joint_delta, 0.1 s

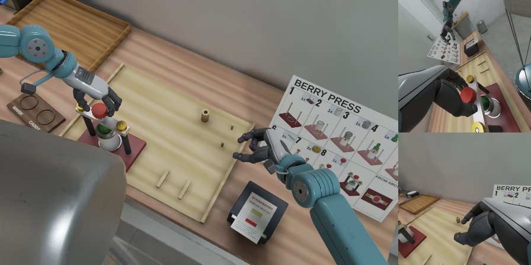R joints 53 54 -68 106 77 -28 48, 468 -101 225, -15 73 -67, 98 19 0, 15, tips 15 25 125, 15 68 126, 7 44 74. L joints 101 71 -120 112 110 -39 -43, 393 264 202, -1 1 -100, -36 93 1, 45, tips 16 -16 125, 21 -77 126, 4 -77 125. Torso joints 447. Camera 50 -179 960, 47 21 -86, 49 -87 5

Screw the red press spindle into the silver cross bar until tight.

R500500500500500500500501t500500500i500500500m499500500 L529531459577263568849501t500501500i500500500m500500500
